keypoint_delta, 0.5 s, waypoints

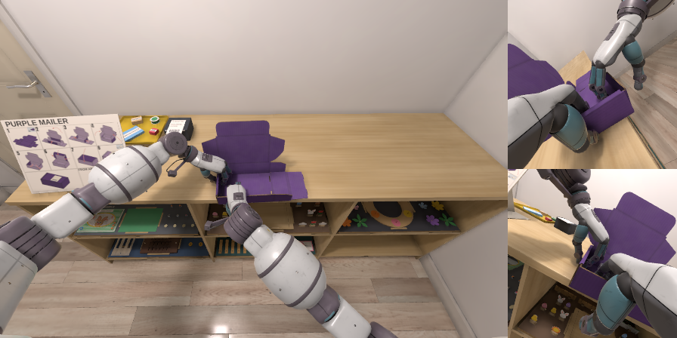R -80 699 436, -12 95 28, -3 -28 96, 72, tips 22 12 153, 30 104 154, 6 105 154. L -145 684 544, 11 99 9, -99 11 -6, 4, tips 20 -45 152, 30 -68 153, 6 -69 153. Base. Head 0 48. Camera 712, 0 75 67, 100 0 0

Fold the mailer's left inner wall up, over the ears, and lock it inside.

R501471507497498476496510488t500500500i500500501m501503503 L501503502505499499496500498t505470488i499516493m500508497 B500500500
